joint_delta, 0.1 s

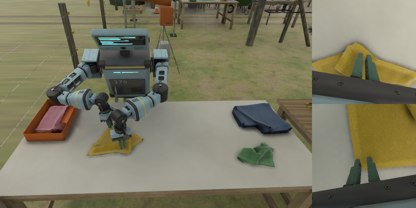R joints 101 37 -82 120 77 -86 6, 418 -104 45, 1 13 -99, 96 -26 -3, 15. L joints 113 0 -91 56 81 -84 -109, 615 -7 51, 9 2 -100, 26 -97 0, 8. Torso joints 386. Base. Camera 1417 136 931, -81 5 -58, 5 100 1

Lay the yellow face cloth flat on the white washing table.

R477498487490471518494500 L475491494480484522494501 B500500500
